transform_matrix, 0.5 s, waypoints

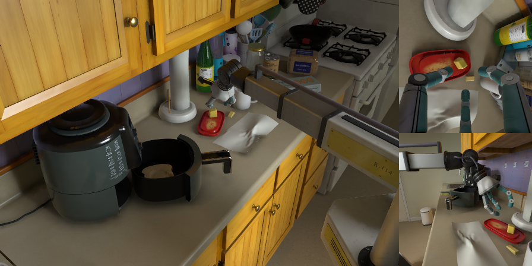R 824 357 124, 60 6 -80, 49 -82 30, 55, tips 0 -36 147, 31 18 147, -31 18 147. Camera -451 610 881, 81 -11 -58, -14 -99 0
matrix: 0.637 0.486 0.598 0.824 0.571 -0.819 0.058 0.357 0.518 0.305 -0.799 0.124; gripper: 0.055; thumb: 0.000 -0.036 0.147; index: 0.031 0.018 0.147; middle: -0.031 0.018 0.147

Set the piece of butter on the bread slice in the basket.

matrix: 0.629 0.482 0.610 0.823 0.570 -0.820 0.060 0.358 0.529 0.310 -0.790 0.074; thumb: 0.000 -0.035 0.147; index: 0.030 0.018 0.147; middle: -0.030 0.018 0.147
